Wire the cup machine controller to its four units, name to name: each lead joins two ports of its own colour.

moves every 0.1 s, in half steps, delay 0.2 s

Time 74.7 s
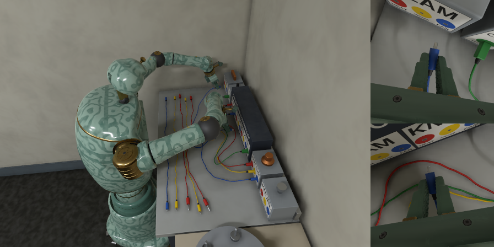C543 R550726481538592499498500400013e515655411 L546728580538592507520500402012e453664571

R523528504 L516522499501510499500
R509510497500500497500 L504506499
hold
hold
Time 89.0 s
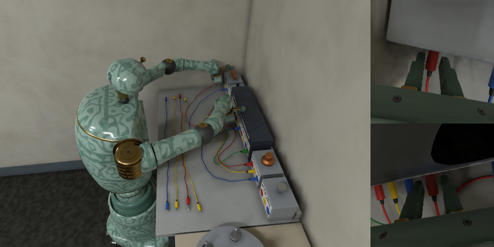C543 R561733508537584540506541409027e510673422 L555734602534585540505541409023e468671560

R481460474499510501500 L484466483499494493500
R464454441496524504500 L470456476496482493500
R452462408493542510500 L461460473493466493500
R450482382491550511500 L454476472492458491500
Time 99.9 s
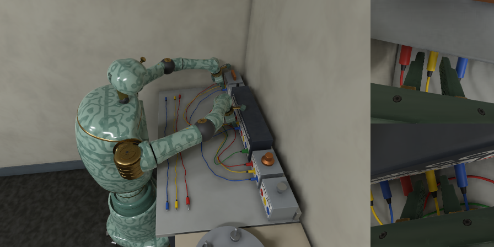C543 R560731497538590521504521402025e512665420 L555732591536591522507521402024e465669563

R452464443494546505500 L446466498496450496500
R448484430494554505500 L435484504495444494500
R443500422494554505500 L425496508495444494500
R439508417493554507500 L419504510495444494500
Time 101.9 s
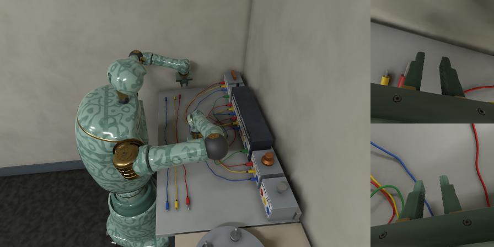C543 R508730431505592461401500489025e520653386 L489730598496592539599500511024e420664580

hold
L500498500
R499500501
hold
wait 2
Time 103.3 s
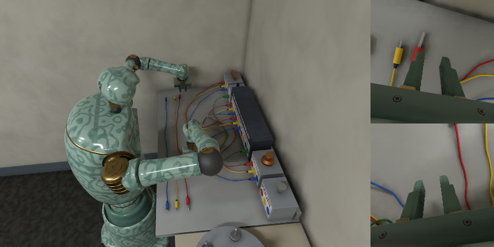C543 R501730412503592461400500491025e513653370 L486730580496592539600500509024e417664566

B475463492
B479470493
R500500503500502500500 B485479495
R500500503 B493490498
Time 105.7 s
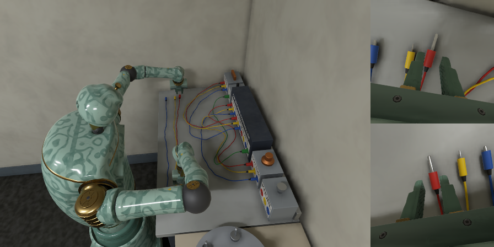C543 R490733385502592461400500495025e500656341 L480734582498592539600500505024e414666539

R497544497500498500500 L495542494500516500500
R497542500 L493542496500512500500
R497528500 L497530497
R499514499 L499514499
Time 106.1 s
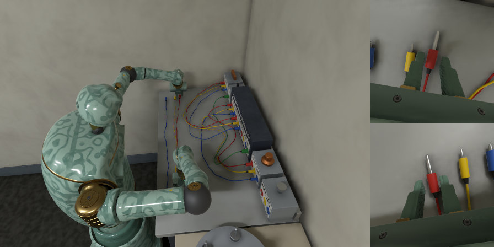C543 R490740385502592461400500494025e500659341 L479740581500592539600500499024e413667539

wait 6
L499500501
hold
hold
hold
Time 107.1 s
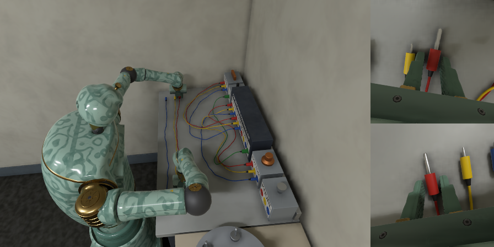C543 R490742385502592461400500494025e501661342 L479743581501592539600500498024e414668539

R499500501500500500476 L500500500500502500476
hold
hold
hold
hold
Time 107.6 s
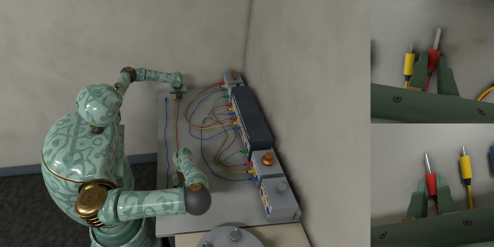C543 R490742385502592461400500494015e501661342 L479743581501592539600500497015e414668539

hold
R507480504 L505476487
R518458508500496500500 L515454472
R536446510500484500500 L541442453500504500500e517480498
R553448510500470500500 L570444437500512500500e543474493
R562462508500460500500 L593456429500526500500e558482489
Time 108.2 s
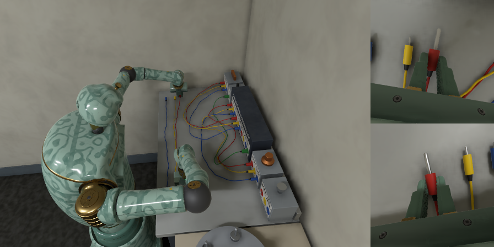C543 R493736386503592461400500491015e500658342 L482737578501592539600500497015e413667539

R564476503500454500500 L601472427500540500500
R564484503500454500500 L596480418500548500500
R564484503501454499500 L588484407500550500500
R562488499500452497500 L573490393499550499500
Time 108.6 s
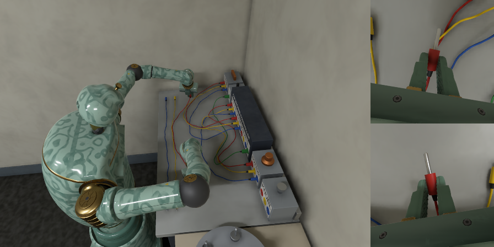C543 R506729388514592464408499462015e499649342 L502729562510592538597500474015e424663537

R564488498499452499500 L562492385499550499500
R564490498500454500500 L555494383499550499500e537494484
R562490496500454500500 L555496383500550500500e542492480
R562492493501452499500 L556496381500550500500e546496476
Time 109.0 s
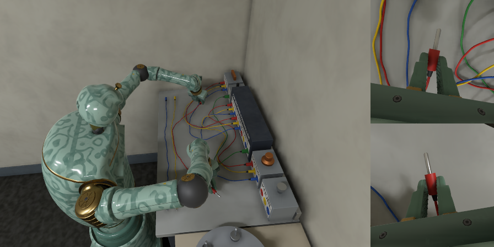C543 R520727388526592471427500432015e498645340 L517727539523592532580500440015e433662534

R562494493501452499500 L555496380499550499500e550498472
R562494493500452500500 L555494380499550499500
R560494493500454500500 L553494381500552500500
R560494493500454500500 L553494381500550500500
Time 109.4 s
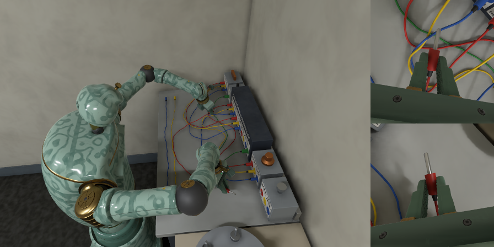C543 R534725387535592483455500411015e497644334 L529726513533592521553500415015e443661528

R558500495500452500500 L553498381500548500500
R558512495500454500500 L557508389499542499500
R555524497501458499500 L561520401499534499500e557516438
R547532500501472499500 L553534439499520499500
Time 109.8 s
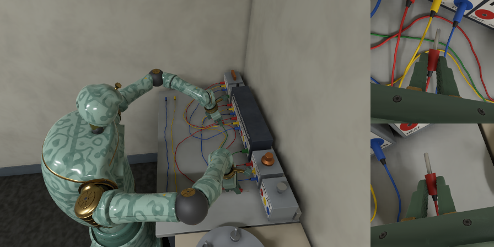C543 R549726385538592497493500400015e497648328 L543726484538592506515500401015e459664516

R534536501501488499500 L538542476
R517524503500496500500 L520528498
L506508503501500499500
hold
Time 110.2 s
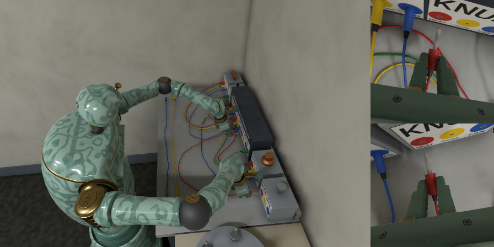C543 R557733386538592503506500400015e499654329 L552734475539592502506500400015e467668506

hold
hold
hold
L499498501
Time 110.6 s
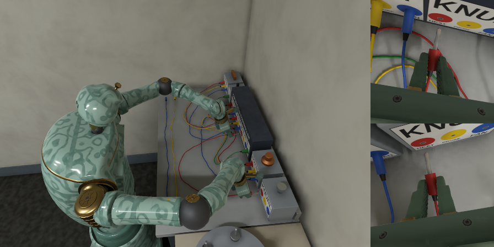C543 R557733386539592503506500400015e499654329 L552734475539592502505500400015e467668506

R497498500 L500498503
hold
hold
hold
R508498500 L506498500
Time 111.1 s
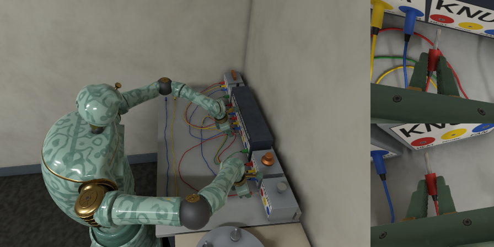C543 R557733386538592503506500400015e499654329 L552734476539592502506500400015e467668506

R517496501499498499500 L514500500
R518498502 L518500499
R517500501 L517498501
R520498501 L520496501
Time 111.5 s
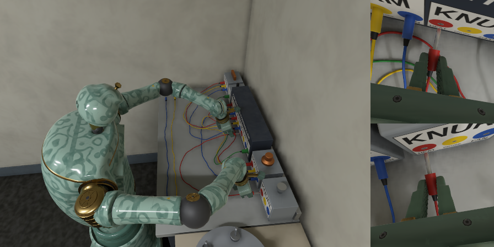C543 R559732386539592502507500400015e499655330 L554734476539592502505500400015e468669505

R525498501 L525498501
R530498502501500499500 L530498502
R532498502 L532498502
R534498501 L534498504
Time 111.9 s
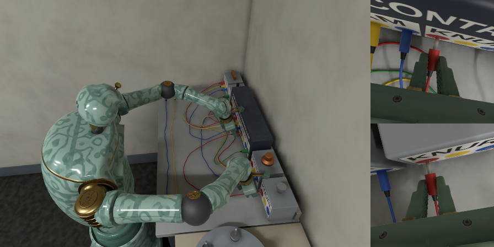C543 R564733386538592503507500400015e499656332 L559734476538592502505500400015e470670501

R538498503 L537498504
R531498501 L527498502
R518498502
R510498502 L510498502
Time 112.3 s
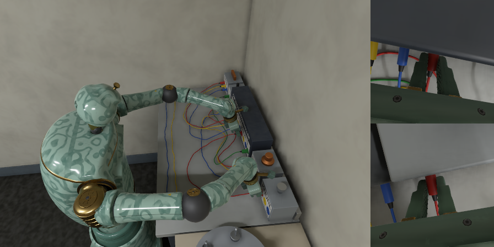C543 R568733386537593503507500400015e500659336 L562734476537593502505500400015e473672494

R500498500 L501498501
R497498500 L499498501
hold
hold
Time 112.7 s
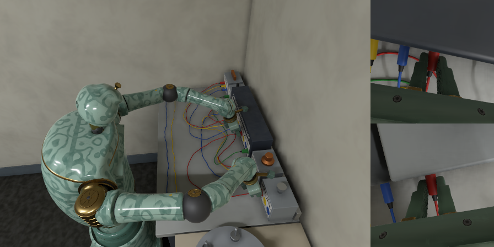C543 R568733386538592503507500400015e500658335 L562734476537593502506500400015e473671495

R500498500500500500510 L503498500500500497510
R500498500500500500508 L501498501500500497508
hold
hold
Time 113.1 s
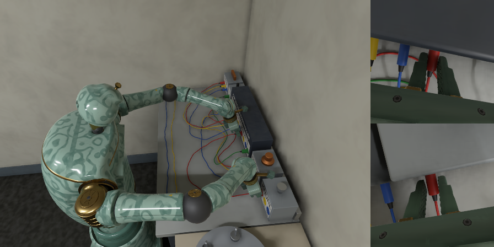C543 R568733386538592503507500400023e500658335 L563734476538592502506500400023e473671496

R497494500 L497494500
R490478498499504499500 L487474501500496500500
R477460496499510499500 L471454508500490500500
R459452494501522499500 L445450538500476500500e464452561
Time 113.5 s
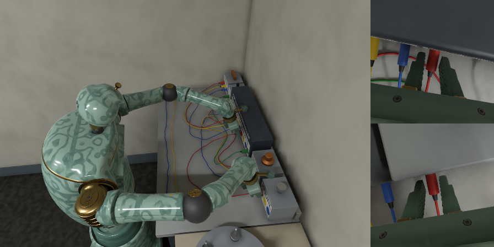C543 R567732386538592503507500400023e500658335 L562733476539592502506500400023e473671496

R442458494500536500500 L423462570500460500500
R431476494500546500500 L414484589499454501500
R422494496500548500500 L412502599499454501500
R417506493500546500500 L412512602499454501500
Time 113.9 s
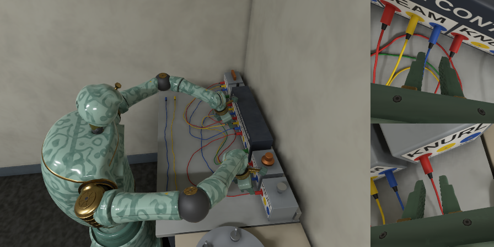C543 R556723385539592493482500402023e498648332 L548724489538592512531500405023e462662513

R414510493499546501500 L412512602500456503500
R412512494499546501500 L410510603501456501500
R412512494500546500500 L410512603500454500500
R411510496501546501500 L412512602499454501500e425498543
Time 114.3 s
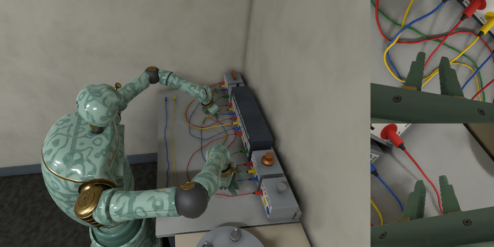C543 R540725384535592482454500411023e497644332 L532726508532592522557500418023e450661523

R411510496501546501500 L412510602500456503500e431498535
R411512496499548501500 L411510600501456501500e430502530
R410514494499548501500 L411512600500454500500
R408512496500546503500 L411512600500454500500
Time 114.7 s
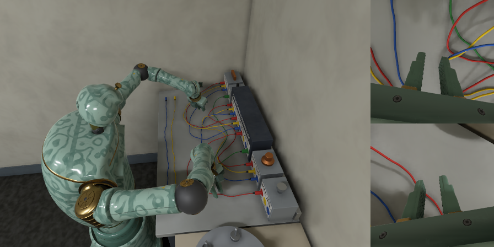C543 R521727383527592472427501432023e497643334 L513728531523592531581500441023e434661533

R410512497501546501500e507524507 L412510599501456501500
R411512496500546500500e508532506 L413510598501456501500
R411512496499546501500e507530510 L413510598500456500500
R408512499500546503500e507534507 L412508599500458500500
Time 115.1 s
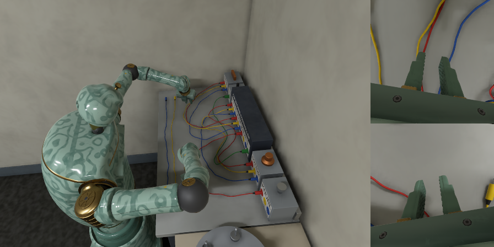C543 R502730382516592464408501461023e498646337 L494731553512592537596500471023e419663538

R408512499501542501500 L415508594501464501500
R421510498500530500500 L431508576501476501500
R441508498500516500500 L453504555500488500500
R466504499 L475502529
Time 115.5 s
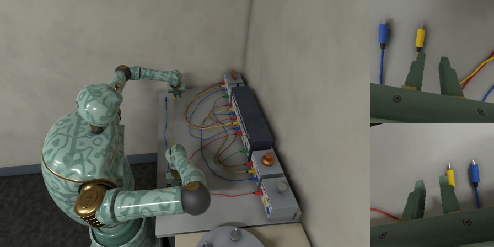C543 R481733381503592461400501494023e500655339 L474734575500592539600500501023e405666540

R489500500500502503500 L491500508
hold
hold
hold
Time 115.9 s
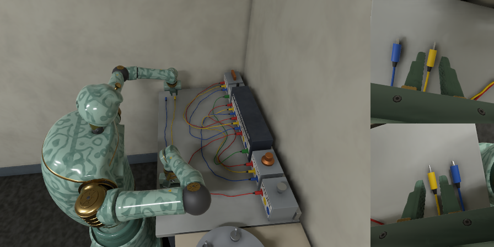C543 R477733381501592461400500497023e500657340 L471734579499592539600500502023e403666540

hold
hold
L500498497
hold
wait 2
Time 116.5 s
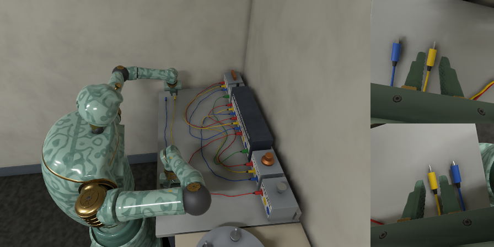C543 R477733381501592461400500497023e500657340 L471734578499592539600500502023e403666540

R500524500 L500524500
R500546500 L499546501
R500544500 L499544501
R499528499 L500526500
R499514499 L499512499
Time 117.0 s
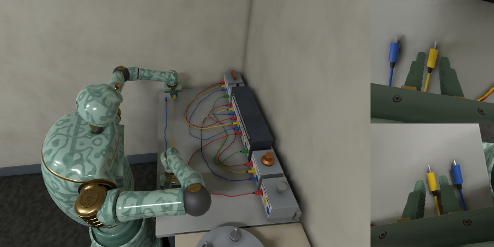C543 R477738381501592461400499497023e501660341 L471739578499592539600500502023e404667540

hold
hold
hold
R499498499500500500477 L500500500500498500477
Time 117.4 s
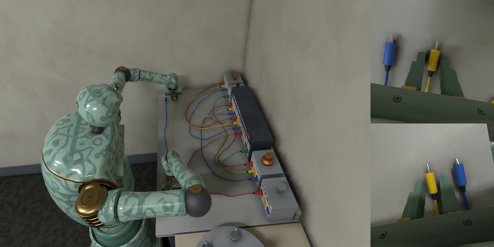C543 R477742381501592461400500497023e501663341 L471743579499592539600500502023e405667540

hold
hold
hold
hold
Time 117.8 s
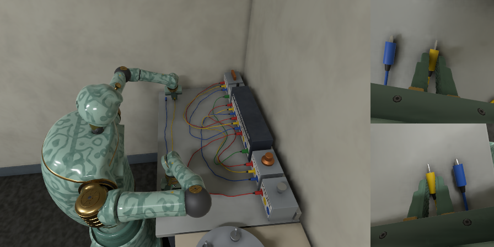C543 R477742381501592461400500497012e501663341 L471743579499592539600500503011e406667540

hold
R507480504 L505476487
R517460509500498500500 L516454474500502500500
R542446510501490499500 L544442456500504500500
R565446508500478500500 L574446441500508500500
R575462504499468499500 L597460434501522501500e572478492
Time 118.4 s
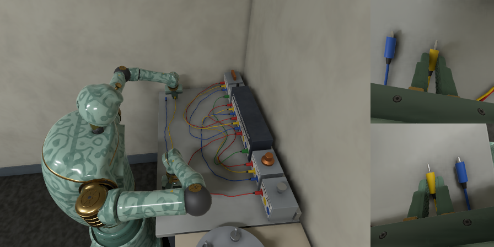C543 R479738382501592461400500496012e501659341 L473738576499592539600500503011e405667540

R575478501499460499500 L607474433501534501500
R574486502500454500500 L608480431500542500500
R574488499501454499500 L603484423499548499500
R575488498501454499500 L588488407499550499500
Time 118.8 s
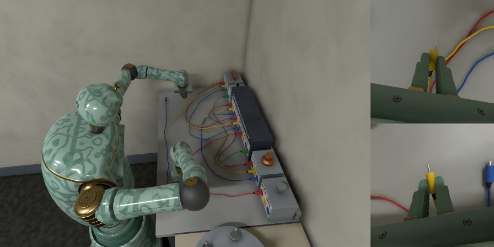C543 R494730383510592462403500474012e499649340 L492729562504592539599501488011e419663538

R574488497500456500500 L573492393499548499500e547490483
R572488495499456499500 L564494387499548499500
R571490491500454497500 L560494386500548500500
R571492488501454499500 L559494384500548500500
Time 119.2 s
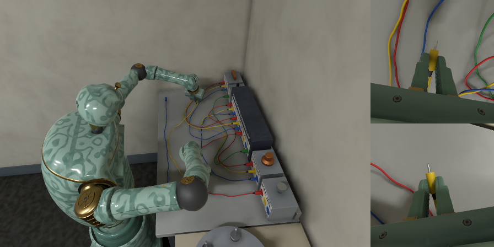C543 R510727383522592468418500443012e498644337 L512727543518592534589500453011e431661534

R571494485500456500500 L560494383500546500500
R571494485500456500500 L560496383499546499500e558496465
R570492487500456500500 L559496384499548499500e555494462
R568492485500456500500 L557494383499548499500
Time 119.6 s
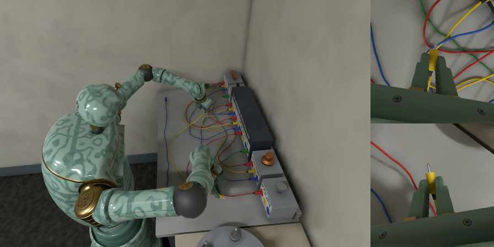C543 R526726381531592477441500419012e496642331 L525726517528592526567501425011e443661528

R568492485501454499500 L557494383500548500500
R568496485501454499500 L560496383500546500500
R568498485499456499500 L559496384499544499500
R568512488499458499500 L561506390499538499500
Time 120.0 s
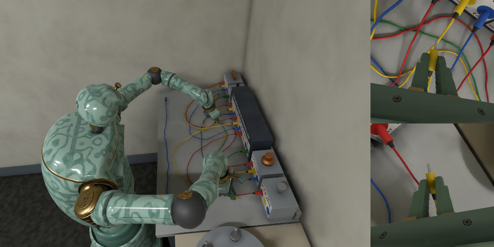C543 R541724378537592489471500404012e495643324 L538725492536592514536500407011e456660519

R567526492500464500500 L564520404499530499500
R554536496501478499500 L556536442501516499500
R535536500 L540542479
R514522503499498499500 L520528498500500497500
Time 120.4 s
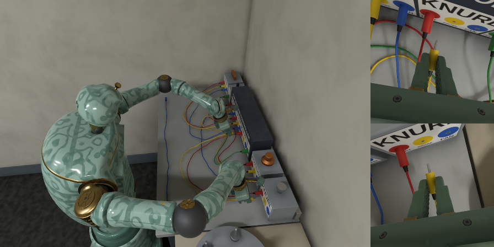C543 R558728375539592501504500400012e497651322 L553729466538593502506500400011e471667500

hold
R497498500500500500500
L498498504
R500498500
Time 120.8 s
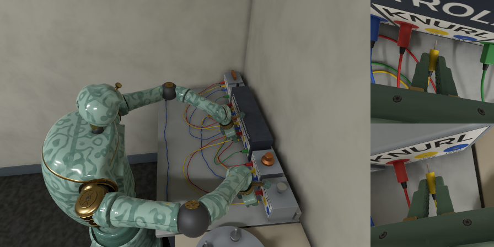C543 R561732376539592502506500400012e497653323 L557734465539592502505500400011e472669497

R506498500500498500500 L506498503499500501500
R511498500 L511496503
R514498500 L513498502
R516498502 L516500502
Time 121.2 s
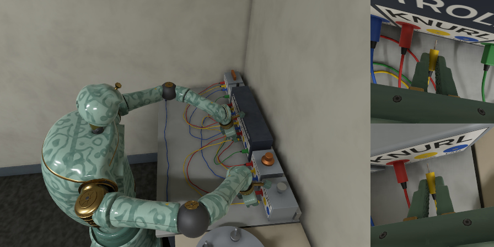C543 R562732375539592502506500400012e497654323 L557734465538592502506500400011e472670497

R518498502 L521498502
R523500501 L524498502
R528498501 L528496504501498499500
R528498501 L531496504
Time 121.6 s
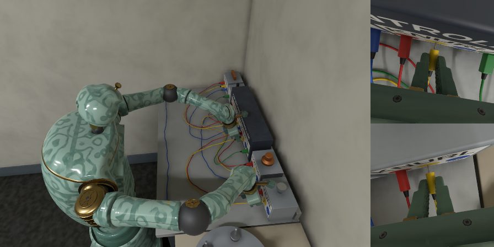C543 R566732376539592502507500400012e498655326 L561734466538593501505499400011e474671493

R528500501 L525498504
R521500502 L520498503
R508498500 L511498503
R500498500 L500498503e494486522
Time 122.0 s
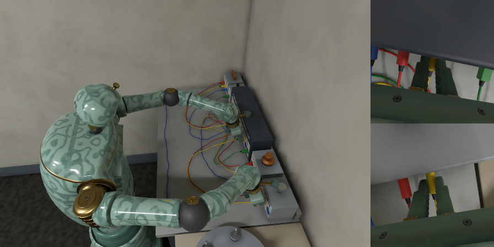C543 R568732376537593502506500400012e499657329 L563734466535593502506500400011e476672487

R497498500 L499498501
hold
hold
R500498500500500500513 L501498501500500500513
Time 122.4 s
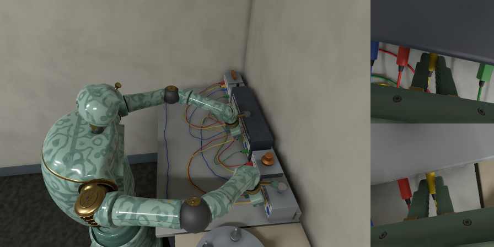C543 R568732376539592502507500400012e499656327 L563734466537593502506500400011e476670490

hold
hold
hold
R496496498 L496494501
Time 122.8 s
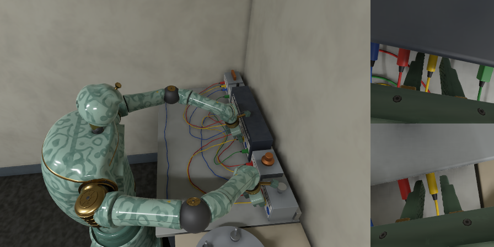C543 R568732376539592502507500400025e499656327 L563734466537593502506500400024e476670490

R490480498500502500500 L486474502501496499500
R480462499500506500500 L470454509500490500500
R460454499500520500500 L444450536500476500500
R442456497500534500500 L420462567500464500500
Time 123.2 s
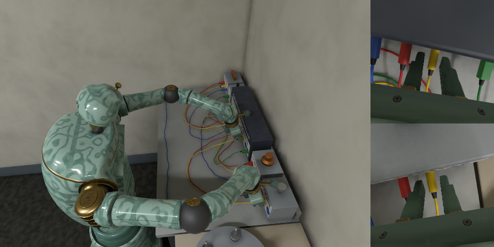C543 R567731376539592502506500400025e498655326 L562732466538593503507500400024e475669492

R431472499500540500500 L407484588500458500500
R419492502500542500500 L405502597499458501500
R414506502500542500500 L405510600499458501500e427482580
R412510503500542500500 L405510603500458503500
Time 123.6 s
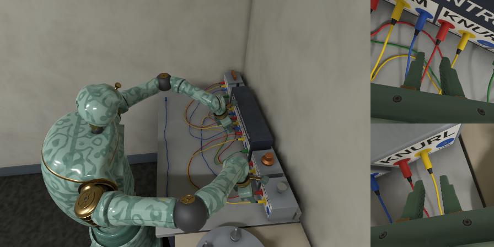C543 R554722376538592493481500402025e496644324 L545724481537592513534500406024e461660513

R411510504500542500500 L403510602500458503500
R411510504499542501500 L405510600500458500500
R409510503500542503500 L405512600500458500500
R408510504501542501500 L405510600501458501500
